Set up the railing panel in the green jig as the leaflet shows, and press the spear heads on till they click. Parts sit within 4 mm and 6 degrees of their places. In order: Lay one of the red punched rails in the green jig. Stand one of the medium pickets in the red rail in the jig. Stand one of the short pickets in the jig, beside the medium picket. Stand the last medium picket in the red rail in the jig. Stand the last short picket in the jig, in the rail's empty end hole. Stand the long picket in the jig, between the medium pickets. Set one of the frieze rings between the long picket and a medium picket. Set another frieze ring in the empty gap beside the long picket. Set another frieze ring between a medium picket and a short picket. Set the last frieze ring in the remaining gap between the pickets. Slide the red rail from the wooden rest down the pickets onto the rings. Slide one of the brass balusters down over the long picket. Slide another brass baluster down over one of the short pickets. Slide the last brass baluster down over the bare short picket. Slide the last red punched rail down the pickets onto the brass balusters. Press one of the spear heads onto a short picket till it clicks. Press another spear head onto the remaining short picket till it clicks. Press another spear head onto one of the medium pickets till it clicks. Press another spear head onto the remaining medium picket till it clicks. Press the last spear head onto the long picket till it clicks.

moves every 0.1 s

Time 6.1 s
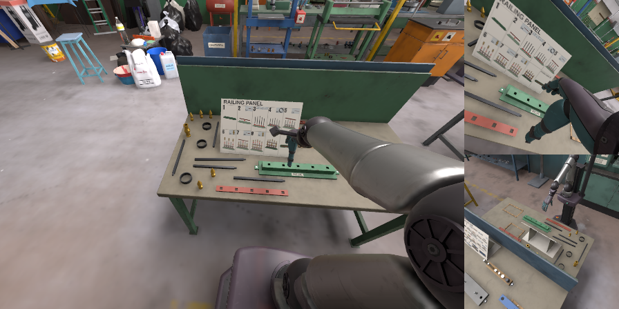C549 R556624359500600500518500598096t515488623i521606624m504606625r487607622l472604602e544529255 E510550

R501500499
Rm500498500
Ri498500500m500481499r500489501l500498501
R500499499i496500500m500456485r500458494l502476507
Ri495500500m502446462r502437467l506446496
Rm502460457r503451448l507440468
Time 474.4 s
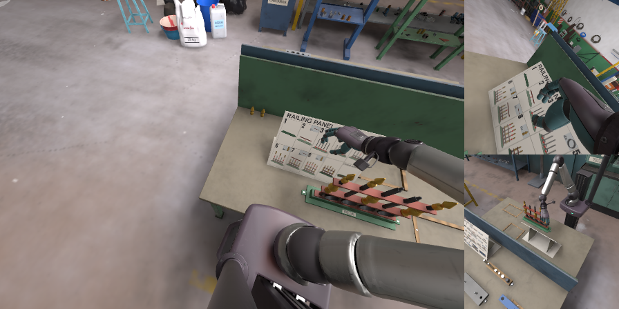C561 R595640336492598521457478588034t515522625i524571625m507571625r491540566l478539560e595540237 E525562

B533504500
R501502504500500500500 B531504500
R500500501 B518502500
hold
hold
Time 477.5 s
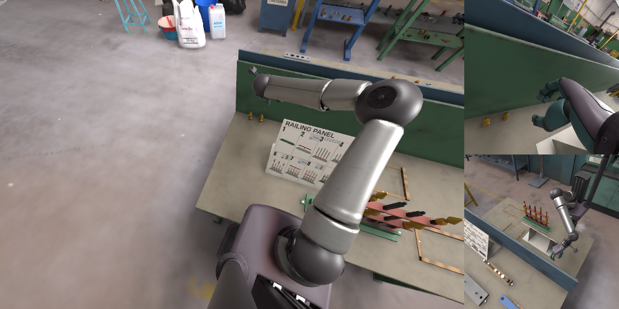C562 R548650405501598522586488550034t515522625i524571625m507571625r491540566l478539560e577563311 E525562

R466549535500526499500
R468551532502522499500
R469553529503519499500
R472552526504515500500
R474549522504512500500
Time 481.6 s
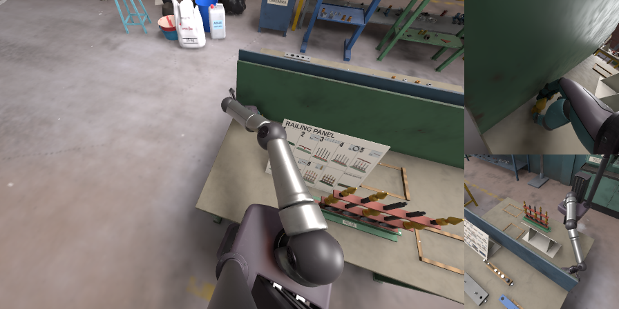C562 R529701424510596526598486513027t515526624i524568625m507567625r490540566l478539560e535621331 E525562

Rt500504500i500495500m500495500
Ri500495500m500495500
Rt500503500i500495500m500495500
Rt500504500i500495500m500495500
Ri500495500m500495500
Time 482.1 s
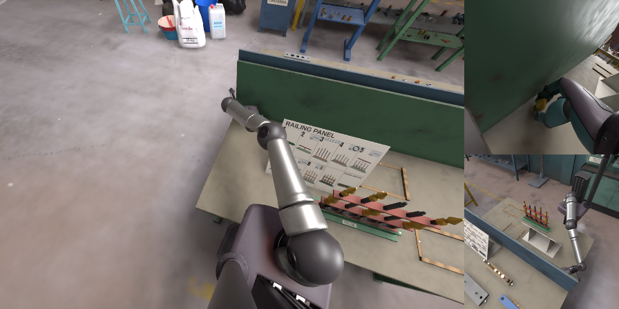C562 R529701424510596526598486513013t515532624i524560626m507559625r490540566l478539560e535621331 E525562

Rt500504500i500499500m500497500
Rt500505499i499497499m499498499r500500499l501500499
Rt501512496i499495498m499495497r500500497l501500497
Rt501516494i498492497m499492496
Rr500500497l501500497
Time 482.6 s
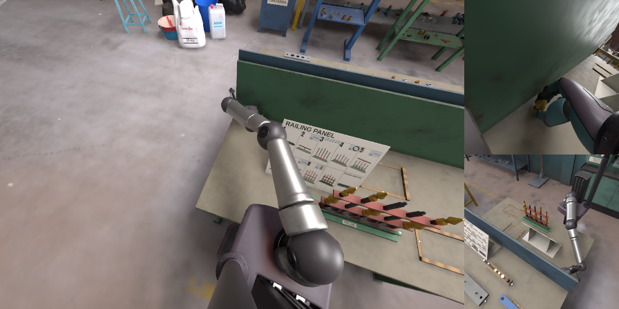C562 R529701424510596526598486513008t515535624i524558625m506558625r490540564l479539558e535621331 E525562

Rt502515494i499492497m500490495r500500497l500500497
Rt502515495r500500497
Rr500500497l500500498
R500499499r500500497l500501498
hold
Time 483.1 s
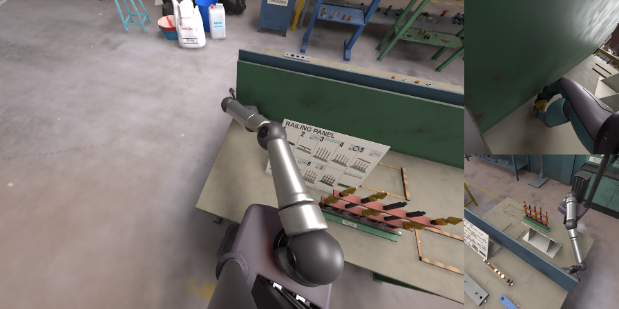C562 R529701424510596526598486513008t515535624i524556625m507558625r491540560l479540554e535621332 E525562

Rt502516495r499501498l500501498
R500498498
R500494498
R500488498r500501499l500501499
R500478496
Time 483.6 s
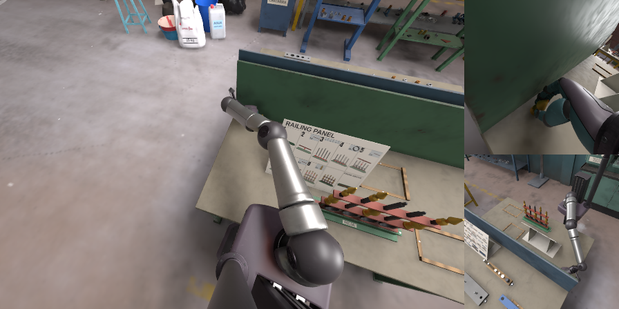C562 R529700423510596526598486513007t515535624i524556624m507556624r490541557l478541552e535620332 E525562

R499469492t502514496i499495499m499493498r500501499
R498462488t501511496i499496499m499494498r500501499
R497462486t502513496
R497469487t502515495i498494498m499494497r500501499
R498478490t502516494i498493497m499493496
